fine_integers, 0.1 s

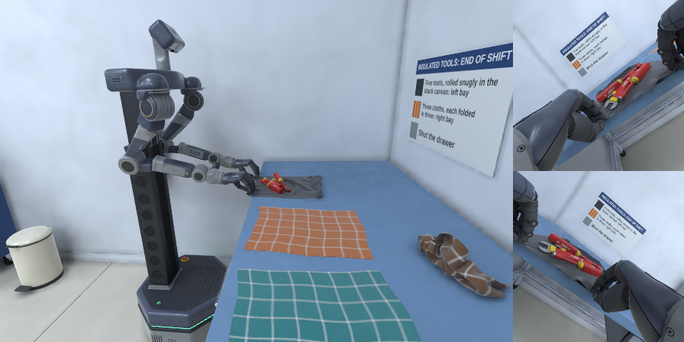R 407 -89 831, 61 7 -79, 79 7 61, 0, tips 15 46 122, 22 56 125, 4 56 124, -13 53 121, -28 55 110. L 406 101 830, 61 -7 -79, -79 7 -61, 0, tips 15 -45 122, 22 -56 126, 4 -53 124, -13 -51 121, -28 -53 109. Base. Camera 587 -1226 1282, -12 95 -30, 99 12 -4
40724,-8899,83121,17673,19454,6740,0,1528,4602,12171,2160,5645,12531,423,5555,12378,-1254,5265,12123,-2782,5454,10958,40580,10076,83038,-17720,19378,-6731,0,1547,-4476,12155,2178,-5574,12552,373,-5345,12374,-1267,-5050,12135,-2759,-5257,10941,0,0,0

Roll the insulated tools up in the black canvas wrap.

40910,-8884,83485,17728,19514,6660,21,1713,5741,11661,2055,4589,12131,434,5403,12317,-1254,5171,12123,-2773,5447,10958,40766,10091,83477,-17818,19466,-6644,0,1683,-5558,11685,2048,-4434,12119,384,-5220,12323,-1267,-5039,12135,-2753,-5256,10939,6,-2,0
